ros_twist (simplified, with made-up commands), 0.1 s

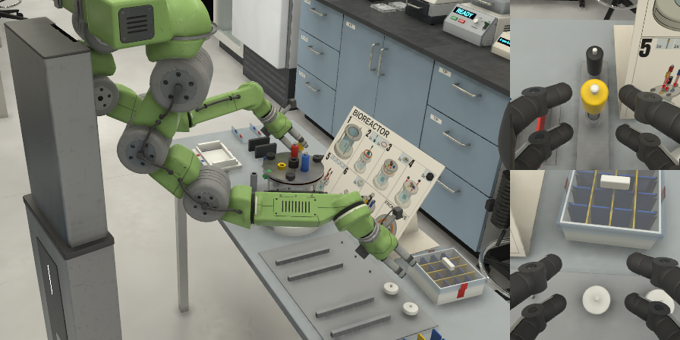R 531 -427 106, 66 -6 -75, -10 -100 0, 50, tips 19 -33 147, 18 33 147, -18 33 146, -18 -33 147. L 663 133 139, 65 -12 -75, -19 -98 0, 36, tips 18 26 147, 18 -26 147, -18 -26 147, -18 26 147. Base. Camera -481 -1223 1033, 51 71 -49, 82 -57 3

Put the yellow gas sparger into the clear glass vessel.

right_twist: {linear: {x: 0.000, y: 0.000, z: 0.000}, angular: {x: 0.00, y: 0.00, z: 0.00}}
right_gripper: {position: 0.050}
right_thumb: {thumb_x: 0.000, thumb_y: 0.000, thumb_z: 0.000}
right_index: {index_x: 0.000, index_y: 0.000, index_z: 0.000}
right_middle: {middle_x: 0.000, middle_y: 0.000, middle_z: 0.000}
right_ring: {ring_x: 0.000, ring_y: 0.000, ring_z: 0.000}
left_twist: {linear: {x: 0.006, y: -0.002, z: -0.002}, angular: {x: 0.00, y: 0.00, z: 0.00}}
left_gripper: {position: 0.035}
left_thumb: {thumb_x: 0.000, thumb_y: 0.000, thumb_z: 0.000}
left_index: {index_x: 0.000, index_y: 0.000, index_z: 0.000}
left_middle: {middle_x: 0.000, middle_y: 0.000, middle_z: 0.000}
left_ring: {ring_x: 0.000, ring_y: 0.000, ring_z: 0.000}
cmd_vel: {linear: {x: 0.000, y: 0.000}, angular: {z: 0.00}}
